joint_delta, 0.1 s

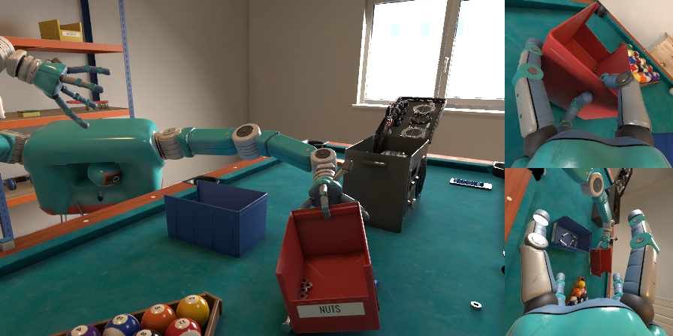R joints 112 24 -31 65 -65 77 -136, 448 117 375, -19 87 -45, 88 36 31, 126, tips 0 -73 123, 72 0 123, 0 72 123, -72 0 123. L joints 89 78 -101 32 8 48 -95, 697 629 120, 89 -29 -35, 25 -35 90, 2, tips 0 12 111, 78 0 120, 0 -4 102, -84 0 117. Torso joints 212. Camera 1338 349 433, -95 17 -27, 17 99 0

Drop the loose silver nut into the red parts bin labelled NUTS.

R500500500501500500501500 L495500516501502514458498t500493494i497500502m500501504r505500503
